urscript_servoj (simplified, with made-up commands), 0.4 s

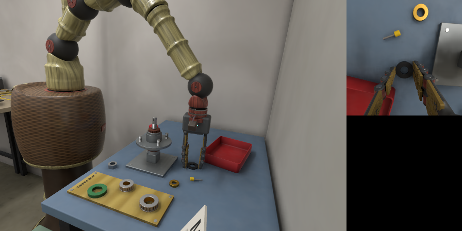R joints 27 42 28 71 0 38 -102, 625 -306 21, 0 0 -100, -96 26 0, 42. Torso joints 288. Base. Camera 522 -939 378, 3 96 -28, 100 -2 6
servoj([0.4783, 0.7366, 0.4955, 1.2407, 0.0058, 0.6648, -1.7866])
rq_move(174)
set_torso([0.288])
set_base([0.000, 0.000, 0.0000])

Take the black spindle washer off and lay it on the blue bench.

servoj([0.4786, 0.7404, 0.4956, 1.2384, 0.0066, 0.6646, -1.7876])
rq_move(150)
set_base([0.000, 0.000, 0.0001])
